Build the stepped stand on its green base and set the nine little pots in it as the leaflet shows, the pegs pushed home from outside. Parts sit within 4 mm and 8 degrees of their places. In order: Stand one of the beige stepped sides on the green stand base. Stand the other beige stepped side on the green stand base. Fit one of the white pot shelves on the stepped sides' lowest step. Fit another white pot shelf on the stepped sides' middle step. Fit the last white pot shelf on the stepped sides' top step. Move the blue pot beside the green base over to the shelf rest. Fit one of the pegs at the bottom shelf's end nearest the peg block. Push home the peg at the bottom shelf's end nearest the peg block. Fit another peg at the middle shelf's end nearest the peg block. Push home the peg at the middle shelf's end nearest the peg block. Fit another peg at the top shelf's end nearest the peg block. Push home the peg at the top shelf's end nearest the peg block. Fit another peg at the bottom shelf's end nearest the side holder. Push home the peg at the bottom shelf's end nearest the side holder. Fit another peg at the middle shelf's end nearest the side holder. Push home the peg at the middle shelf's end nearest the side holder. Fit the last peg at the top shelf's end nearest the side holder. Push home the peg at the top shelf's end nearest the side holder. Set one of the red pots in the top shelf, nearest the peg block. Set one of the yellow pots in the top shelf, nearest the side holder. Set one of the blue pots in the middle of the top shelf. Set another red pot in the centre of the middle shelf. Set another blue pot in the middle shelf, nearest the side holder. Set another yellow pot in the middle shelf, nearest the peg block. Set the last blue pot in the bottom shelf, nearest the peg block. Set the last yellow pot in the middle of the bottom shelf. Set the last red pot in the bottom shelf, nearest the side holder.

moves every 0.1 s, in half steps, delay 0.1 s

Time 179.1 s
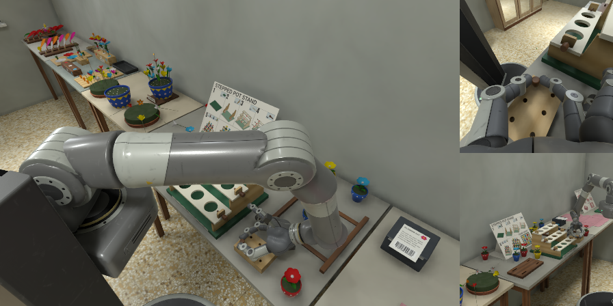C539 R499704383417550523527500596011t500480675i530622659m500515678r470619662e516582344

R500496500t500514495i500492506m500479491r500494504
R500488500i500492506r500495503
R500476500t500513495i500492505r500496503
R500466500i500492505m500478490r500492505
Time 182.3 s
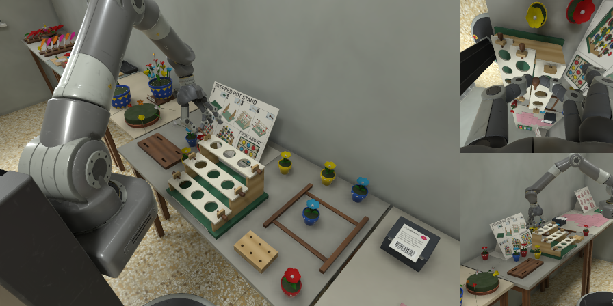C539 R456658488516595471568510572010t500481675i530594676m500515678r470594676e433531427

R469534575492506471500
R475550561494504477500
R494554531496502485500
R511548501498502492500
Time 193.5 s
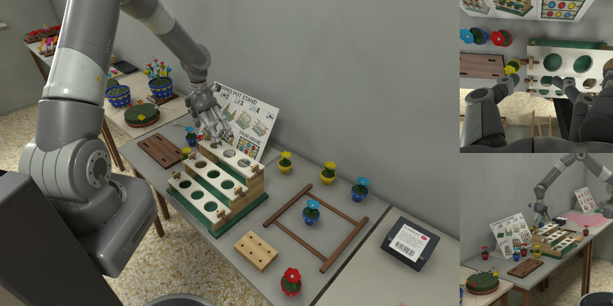C539 R463655482499600502568502426064t500454676i530623657m500541678r470624657e432518417

R487440460
R492458471i500504497
R497480488
hold
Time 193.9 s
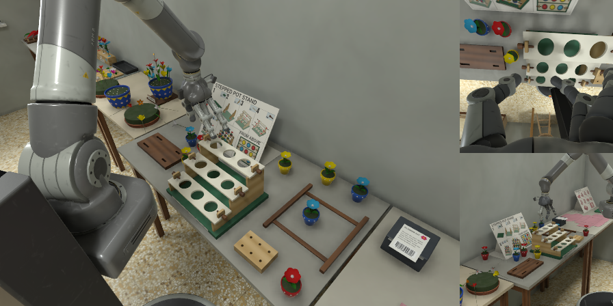C539 R461643473499600502567502426060t500457675i530624657m500541678r470624657e428508406

hold
hold
R499500498 B501500500
B509500504
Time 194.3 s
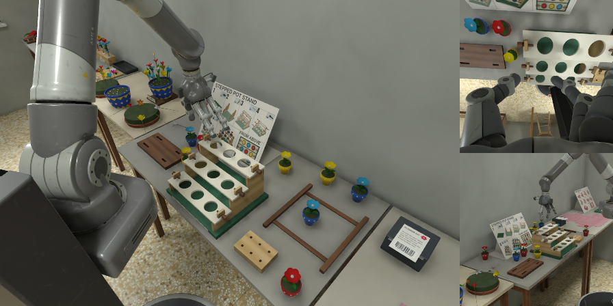C539 R461642473499600501568502426063t500456676i530625657m500542678r470625657e428508405

B523500512
B538501520
B548501525
R499502504 B553501527
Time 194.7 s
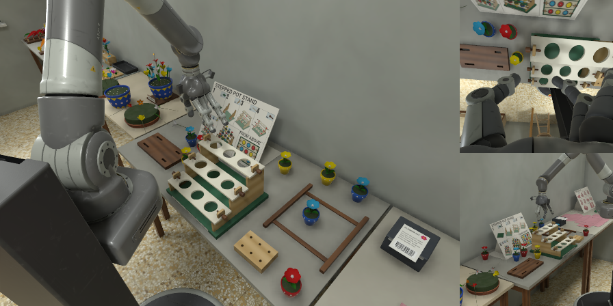C539 R458642483499600502570502429063t500456676i530625657m500542678r470625657e428508415

B552501527
B546501524
B535501518
B520500510
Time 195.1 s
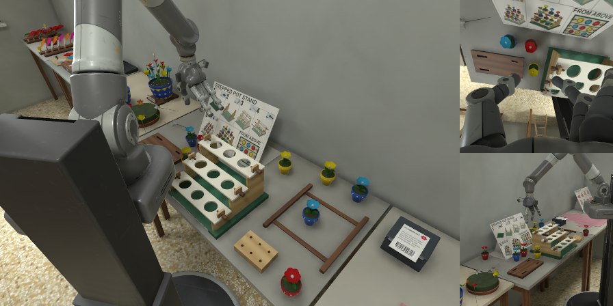C539 R452642508499600501576502434063t500456676i530625657m500542678r470625657e428508437

B507500499
B505500485
B511500469
R505504505 B518499454
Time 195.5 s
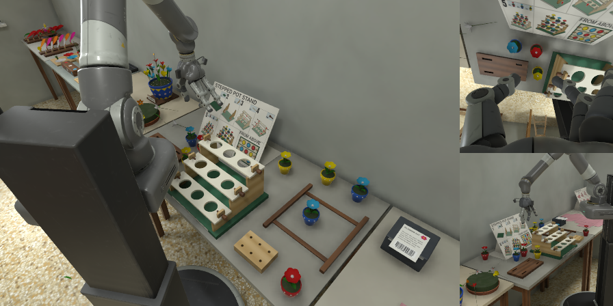C539 R453642513499600501576502435063t500456676i530625657m500542678r470625657e429508443

Re510500499 B523499442
B525499437
B526499434
B525499436
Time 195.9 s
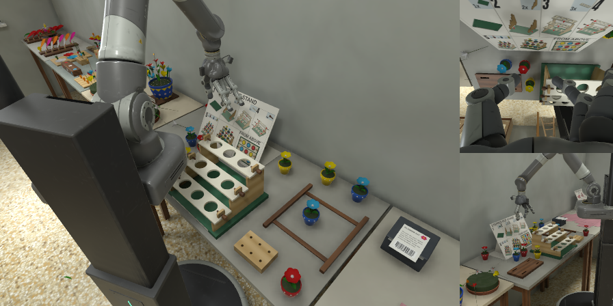C539 R480642516499600501564502423063t500456676i530625657m500542678r470625657e445508450

R502500499 B522499443
B517499454
R498498499 B512500469
B506500487
